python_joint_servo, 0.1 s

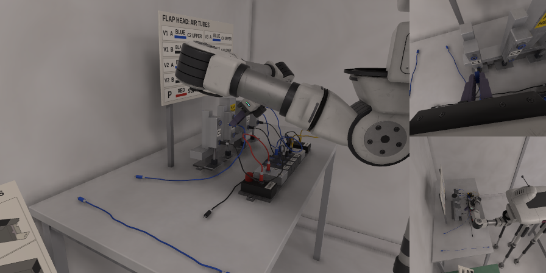R joints -14 107 89 123 115 94 -107, 654 -307 1064, 66 -3 -75, -4 -100 0, 10. Torso joints 686. Base. Camera 256 586 1300, 48 -83 -28, -86 -50 1
arm.servo_j([-0.247, 1.868, 1.547, 2.139, 2.001, 1.642, -1.866])
arm.gripper.move(0.010)
torso.move(0.686)
base.move(0.000, 0.000, 0.000)

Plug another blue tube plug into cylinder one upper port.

arm.servo_j([-0.251, 1.864, 1.547, 2.105, 1.997, 1.629, -1.840])
arm.gripper.move(0.000)
